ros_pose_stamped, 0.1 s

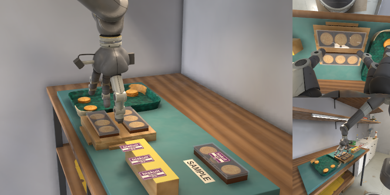R 541 50 95, 0 0 -100, 5 100 0, 99, tips 0 -62 176, 30 125 157, 0 61 179, -30 125 157. Base. Camera 225 -897 467, 38 86 -33, 91 -40 0
pose: {position: {x: 0.5409, y: 0.0496, z: 0.0955}, orientation: {x: 0.023, y: 1.000, z: 0.001, w: 0.001}}
gripper: {position: 0.0990}
thumb: {thumb_x: 0.0000, thumb_y: -0.0616, thumb_z: 0.1759}
index: {index_x: 0.0303, index_y: 0.1245, index_z: 0.1569}
middle: {middle_x: 0.0000, middle_y: 0.0607, middle_z: 0.1791}
ring: {ring_x: -0.0303, ring_y: 0.1246, ring_z: 0.1568}
base: {forward: 0.0000, left: 0.0000, turn_left: 0.000}

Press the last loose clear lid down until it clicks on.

pose: {position: {x: 0.5801, y: 0.0474, z: 0.0925}, orientation: {x: 0.024, y: 1.000, z: 0.000, w: 0.002}}
gripper: {position: 0.0995}
thumb: {thumb_x: 0.0000, thumb_y: -0.0627, thumb_z: 0.1759}
index: {index_x: 0.0303, index_y: 0.1254, index_z: 0.1568}
middle: {middle_x: 0.0000, middle_y: 0.0603, middle_z: 0.1781}
ring: {ring_x: -0.0303, ring_y: 0.1245, ring_z: 0.1569}
base: {forward: -0.0001, left: 0.0000, turn_left: 0.000}
